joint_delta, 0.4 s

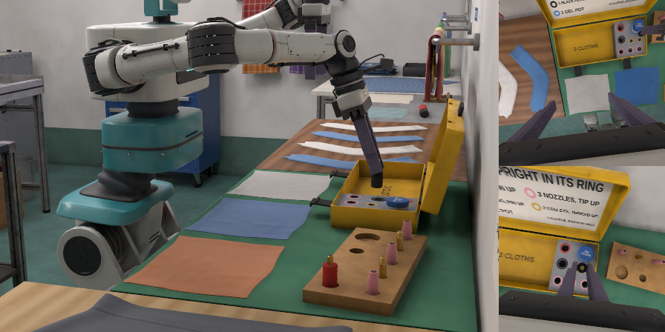R joints 102 28 -100 85 -96 76 -122, 599 -130 928, 34 0 -94, 1 -100 0, 23. L joints 113 35 -79 97 -67 111 -112, 413 155 1091, 0 0 -100, 0 -100 0, 128. Torso joints 302. Base. Camera 740 -1544 1265, -28 93 -23, 96 28 -1

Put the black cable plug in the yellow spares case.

R482408503448489497543494 B500500500
